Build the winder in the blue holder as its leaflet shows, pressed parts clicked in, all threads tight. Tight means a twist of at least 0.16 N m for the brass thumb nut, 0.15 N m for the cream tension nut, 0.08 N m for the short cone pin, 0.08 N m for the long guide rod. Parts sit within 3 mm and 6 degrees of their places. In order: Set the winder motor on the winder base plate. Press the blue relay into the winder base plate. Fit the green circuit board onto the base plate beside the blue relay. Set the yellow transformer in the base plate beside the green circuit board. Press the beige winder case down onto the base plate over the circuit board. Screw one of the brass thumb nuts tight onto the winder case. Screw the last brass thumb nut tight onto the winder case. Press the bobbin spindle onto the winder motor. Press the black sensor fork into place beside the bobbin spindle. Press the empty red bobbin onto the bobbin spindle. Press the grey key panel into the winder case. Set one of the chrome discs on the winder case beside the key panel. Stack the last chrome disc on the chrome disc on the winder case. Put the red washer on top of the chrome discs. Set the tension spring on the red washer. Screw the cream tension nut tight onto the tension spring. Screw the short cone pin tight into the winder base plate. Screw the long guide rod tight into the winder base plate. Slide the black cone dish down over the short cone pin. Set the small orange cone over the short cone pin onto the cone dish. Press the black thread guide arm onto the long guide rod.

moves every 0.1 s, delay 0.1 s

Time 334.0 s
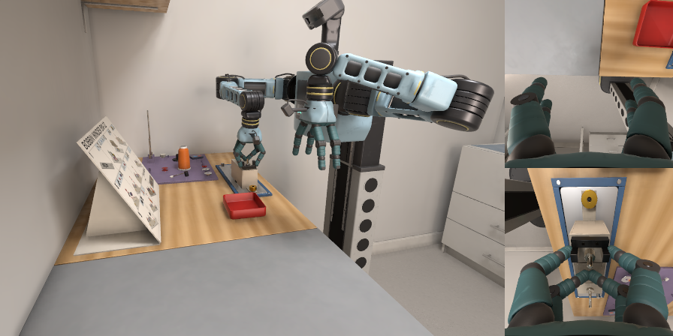C517 R503576520495599516405500470043t519472630i519531631m481505624r481495624e480514583 L544547429500600500469500595112t519566631i519434631m481434631r481566631e615514413

hold
R500500502
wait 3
R500502501501501500500
R500503501
R500505501
R500505501
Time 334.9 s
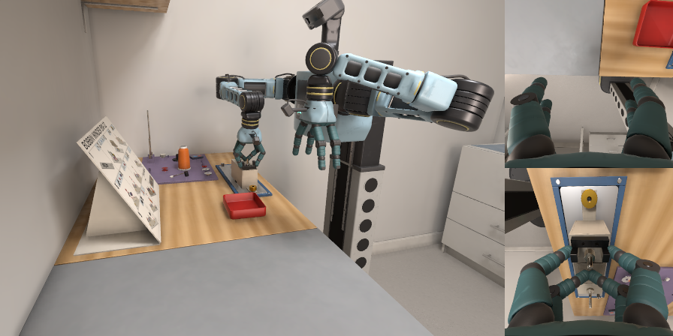C517 R503576520495598517404500471043t519472630i519531631m481505624r481495624e480514583 L544547429500600500469500595112t519566631i519434631m481434631r481566631e615514413

R500507501
R500508501
R500509501
R500509501i500451473r500520487
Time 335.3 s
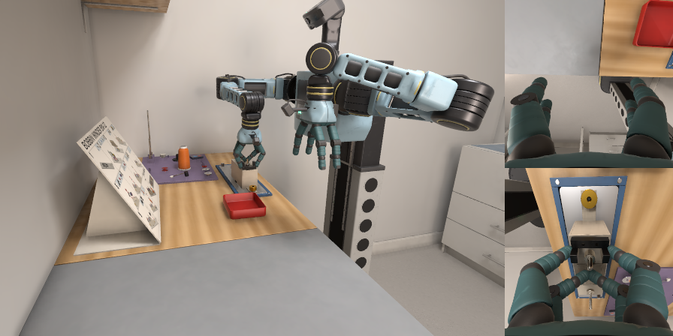C517 R503577520495598517404500471043t519472630i519531631m481505624r481495624e480514583 L544546429500600500469500595112t519566631i519434631m481434631r481566631e615513413

R499509501t499534486i500451474m500480487
hold
hold
R499503502
R499498502t500526491i500460484m500484491r500516491
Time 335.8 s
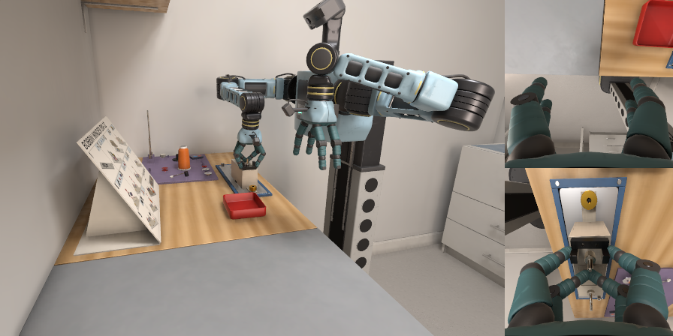C517 R503577520495599516404500471042t518472630i519531631m481505624r481495624e480515583 L544547429500600500469500595112t519566631i519434631m481434631r481566631e615513413

R499497502t500509498i500485497m500494497r500506497
Rt500499500i500501500m500501500r500499500
Rt500498500i500504500m500503500r500497500
Rt500497500i500506500m500504500r500496500
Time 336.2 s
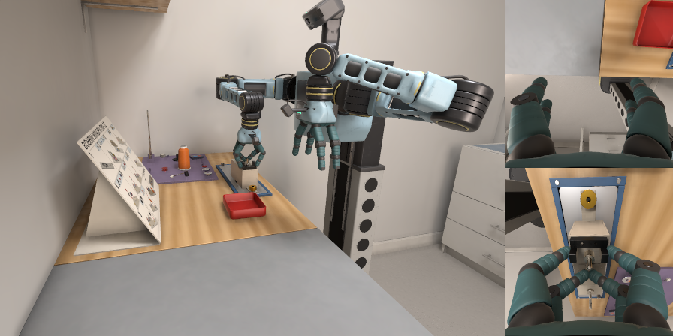C517 R503576520495598517404500471047t518469631i519532631m481506625r481493625e480514583 L543547429500600500469500595112t519566631i519434631m481434631r481566631e615514413

Rt500489500i500513500m500523505r500477505
Rt500488500i500508500m500526505r500475505
Rt500494500i500502500m500524504r500477504
Rt500502500i500497500m500514502r500486502
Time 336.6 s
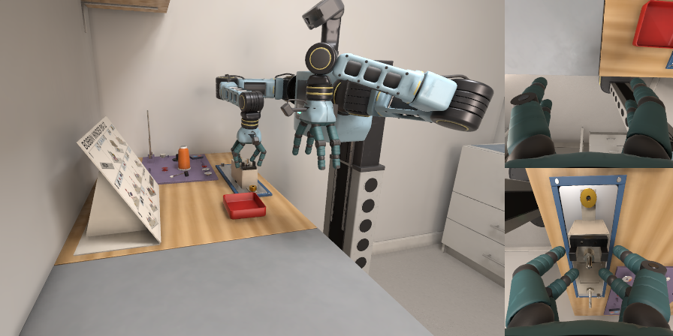C517 R503576521495598517404500471067t518458631i519541631m481527630r481473629e480514583 L543547429500600500469500595112t519566631i519434631m481434631r481566631e615514413

Rm500508501r500492501
hold
hold
R501488501t500512500i500489500m500495500r500505500
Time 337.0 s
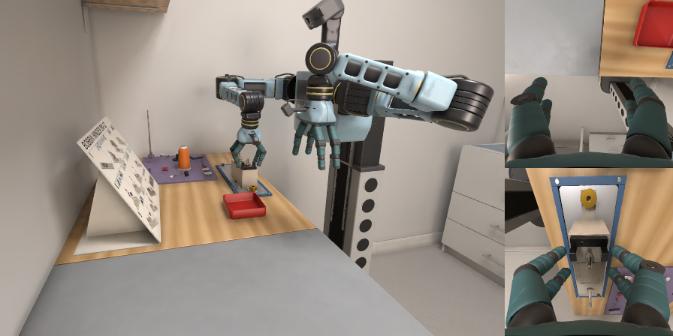C517 R503576521495598517404500471061t518461631i519538631m481537631r481463631e480514583 L543547429500600500469500595112t519566631i519434631m481434631r481566631e615514413

R498475502499501501500t500503500i500498500m500498500r500502500
R487463508499506501500t500509499i500485498m500484498r500516498
R472461515498512500500t500520494i500468489m500465489r500535489
R453468524498519499500t500533487i500453476m500452476r500548476
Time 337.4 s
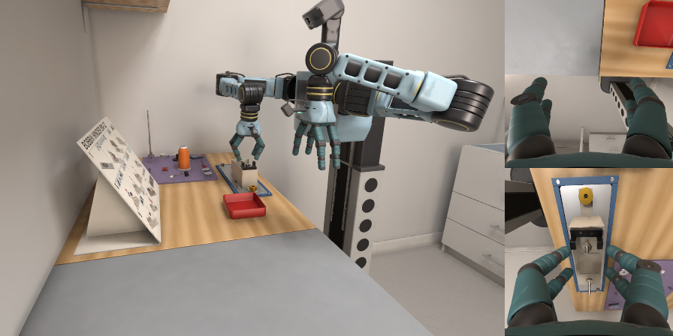C517 R501568521495598517403499474042t518470630i519528631m481528630r481472630e480511584 L544547429500600500469500595112t519566631i519434631m481434631r481566631e615514413

R439479531497524499500t500531487i500459476m500459476r500541476
R430488536497529500500t500487506i500520508m500521508r500479508
R427495538497532500500t500482508i500527512r500477509
R426497538497534501500m500522507
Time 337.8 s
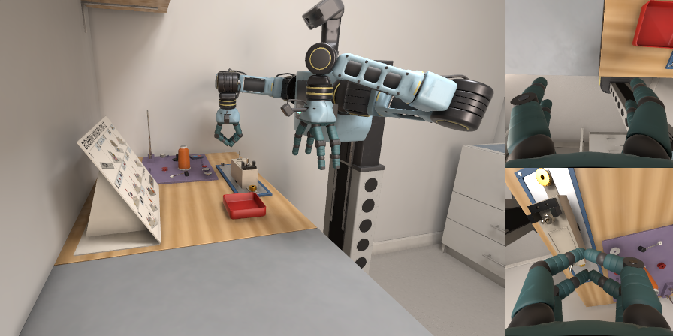C517 R482561531500599513400500501006t518485628i519507625m481510626r481490626e481509599 L543547429500600500469500595112t519566631i519434631m481434631r481566631e615514413

R426499538497535501500m500512503r500488503
R426499538496536502500
R426499538496537503500i500502500r500499500
R426499538496537503500t500500499m500499500
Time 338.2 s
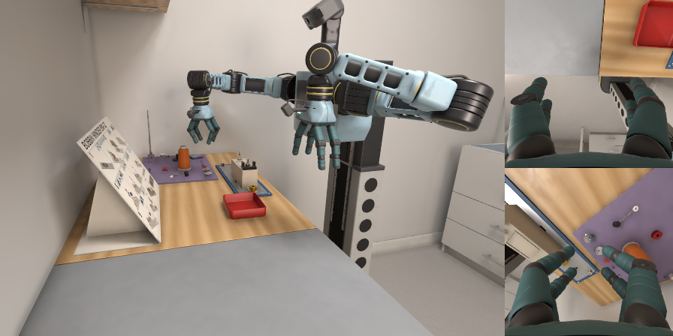C517 R458561544505600508408501540037t518473632i519526631m481527631r481473631e484510610 L543547429500600500469500595112t519566631i519434631m481434631r481566631e615514413

R426502538497537504500m500499500
R428510537497536504500
R433521535498534504500
R445536529499530504500
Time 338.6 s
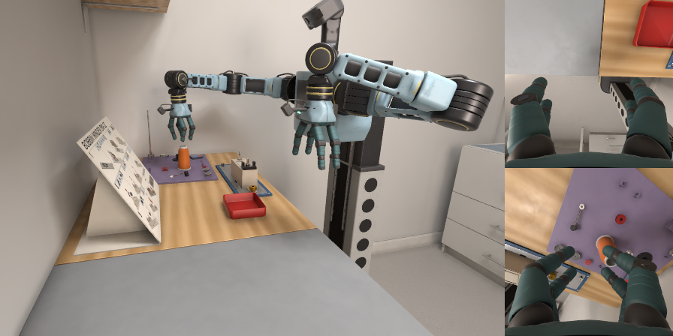C517 R434562557505600502432502574038t518473631i519527631m481526631r481473631e484511612 L543546429500600500469500595112t519566631i519434631m481434631r481566631e615514413

R458548522499527505500
R475553513499522504500e498516492
R486551507500518504500e499517493
R495542503500513503500
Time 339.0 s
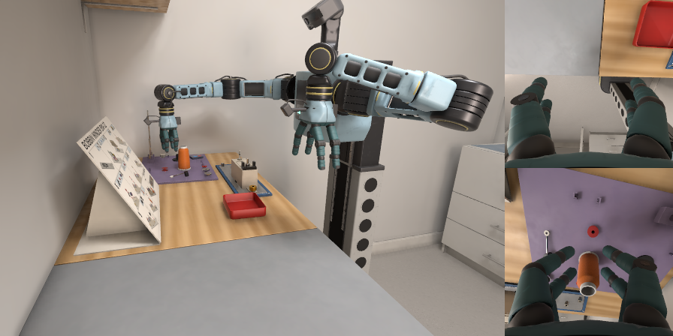C517 R421576564502600500457501590038t518473631i519527631m481526631r481473631e483516608 L543547429500600500469500595112t519566631i519434631m481434631r481566631e615514413

R499533501500509503500
R501522500
R501512500
hold
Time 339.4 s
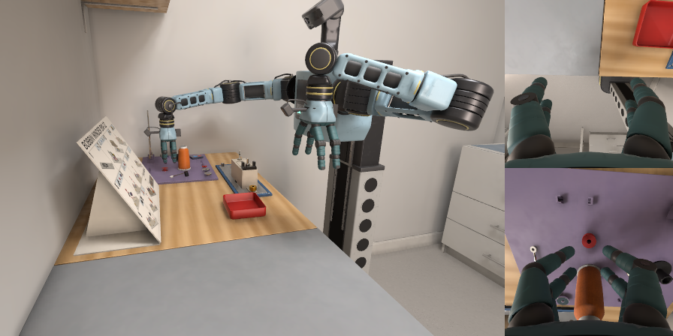C517 R420587564500600500466500594038t518473631i519527631m481526631r481473631e483520607 L543547429500600500469500595112t519566631i519434631m481434631r481566631e615513413

hold
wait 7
R502499500
hold
hold
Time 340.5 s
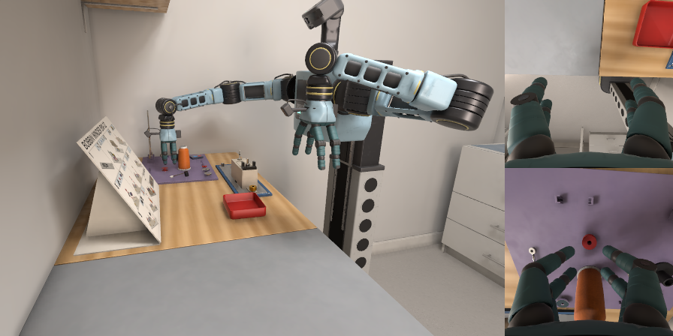C517 R420588564500600500466500594038t518473631i519527631m481526631r481473631e483521607 L543547429500600500469500595112t519566631i519434631m481434631r481566631e615513413

hold
R500505501500501500500
R500511501500501499500
R500516501
R501517501
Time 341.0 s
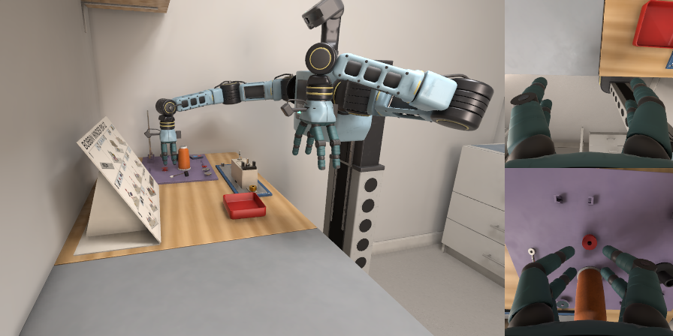C517 R420589564500600500467500594038t518473631i519527631m481526631r481473631e483521607 L543547429500600500469500595112t519566631i519434631m481434631r481566631e615513413

R501515501
R501512500
R501508501
R501505501
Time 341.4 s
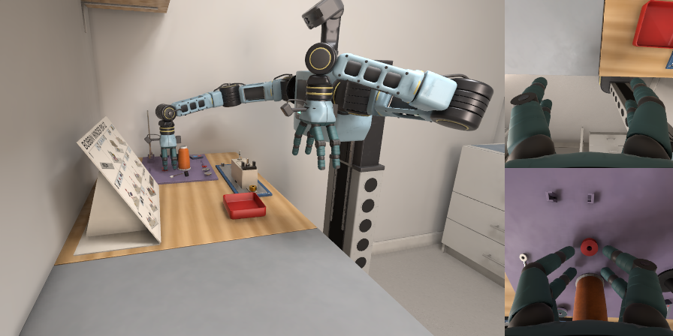C517 R420594564501600500467500594038t518473631i519527631m481526631r481473631e483523605 L543547429500600500469500595112t519566631i519434631m481434631r481566631e615513413

hold
hold
hold
Rt500511501i500488500m500488500r500512500
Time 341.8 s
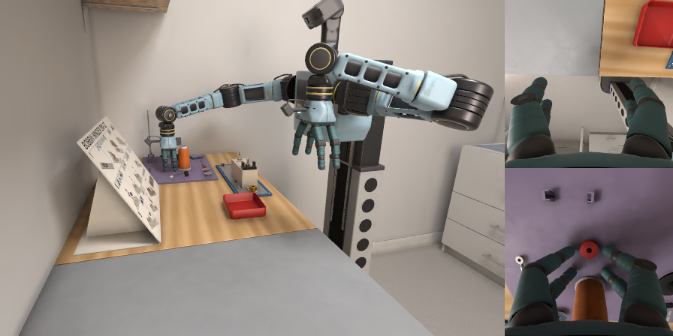C517 R420595564501600500467500594038t518473631i519527631m481526631r481473631e483524605 L543547429500600500469500595112t519566631i519434631m481434631r481566631e615513413

hold
Rt500511500i500489500m500494500r500511500
Rm500495500
R501500500t500505498i500492497m500493498r500506498
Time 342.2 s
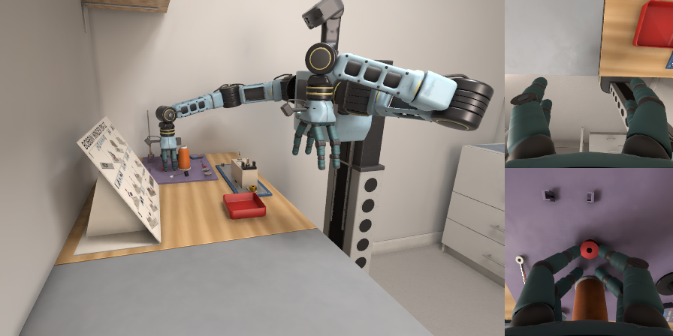C517 R420595564500600500467500594019t518483632i519518632m481517631r481484631e483524605 L543547429500600500469500595112t519566631i519434631m481434631r481566631e615513413

Rt500508496i500485493m500486494r500511494
Rt500510495i500481491m500485492r500514493
Ri500483493m500489495
Rt500511496i500483493m500493497
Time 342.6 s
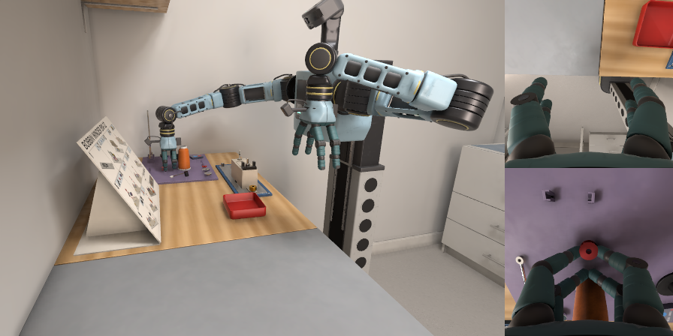C517 R420596564500600500467500594015t518484630i519516630m481506627r481493627e483524605 L543547429500600500469500595112t519566631i519434631m481434631r481566631e615513413

Rm500493497r500507497
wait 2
R500489501
R500477500
R499459498500499501500
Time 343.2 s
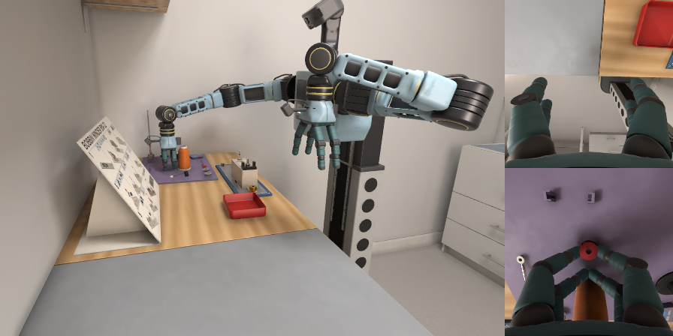C517 R420594564500600500467500594015t518484630i519516630m481506627r481494627e483524605 L543547429500600500469500595112t519566631i519434631m481434631r481566631e615513413

R501447495500498500500
R510436488500497500500
R523433482500496500500
R543443476500496500500
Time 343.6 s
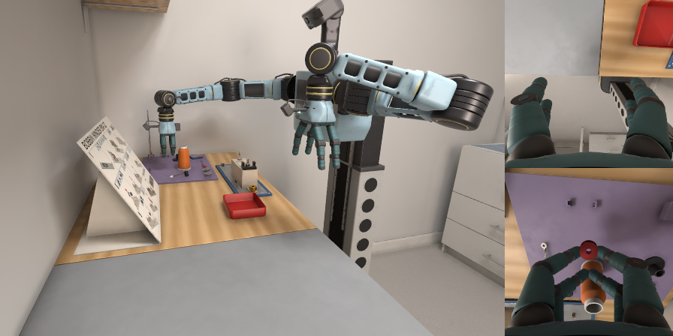C517 R421577562500600500465500594015t518484630i519516630m481506627r481494627e483518607 L543547429500600500469500595112t519566631i519434631m481434631r481566631e615513413

R560457472500495499500
R572474470500495499500
R578485469501495499500e505493513
R581492469500495498500e503494507
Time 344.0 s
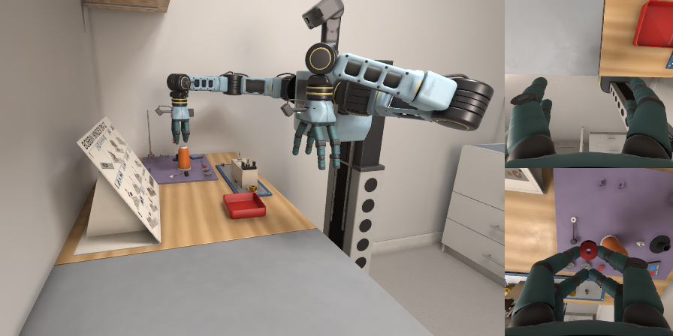C517 R439563552498600500460500592015t518484630i519516630m481506627r481494627e485512613 L543547429500600500469500595112t519566631i519434631m481434631r481566631e615513413

R582495469500494498500
R582496469500494498500
R582496469500494498500
R582495469500495498500
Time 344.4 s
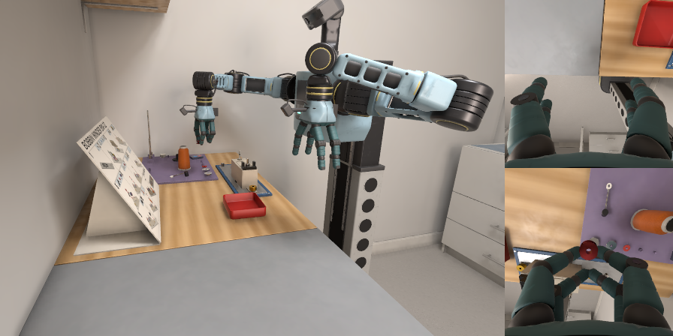C517 R464561540498600500455499589015t518484630i519516630m481506627r481494627e486510615 L543547429500600500469500595112t519566631i519434631m481434631r481566631e615514413

R582496469500495498500
R578498470500495499500
R574501472500496499500e492493460
R564508476499497498500
